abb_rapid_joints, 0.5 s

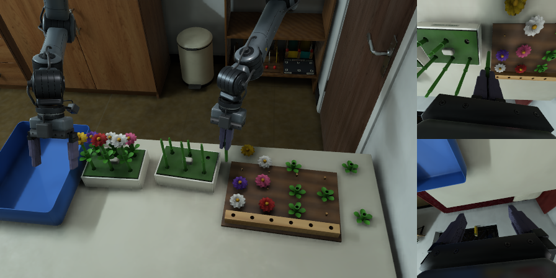R joints -13 19 -13 121 -8 -71 29, 450 -220 1041, 57 0 -82, 0 100 0, 94. L joints -38 21 -10 124 -14 -61 23, 261 216 935, 33 -8 -94, 23 97 0, 7. Torso joints 639. Base. Camera 964 294 1787, -64 -12 -76, -12 99 -5
T_ROB_R: MoveAbsJ [-13.0,18.6,-12.7,121.5,-7.8,-70.8,29.4], vmax, fine, tool0;
T_ROB_R: g_MoveTo 94.0;
T_ROB_L: MoveAbsJ [-38.4,21.3,-10.1,124.2,-13.6,-61.5,22.9], vmax, fine, tool0;
T_ROB_L: g_MoveTo 7.2;
Set_torso [638.9];
Set_base [0.0,0.0,0.0];

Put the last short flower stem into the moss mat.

T_ROB_R: MoveAbsJ [-13.0,18.7,-12.7,121.5,-7.8,-70.8,29.4], vmax, fine, tool0;
T_ROB_L: MoveAbsJ [-33.3,26.9,-32.8,122.9,16.2,-62.1,10.2], vmax, fine, tool0;
T_ROB_L: g_MoveTo 4.7;
Set_base [-0.1,0.0,0.0];
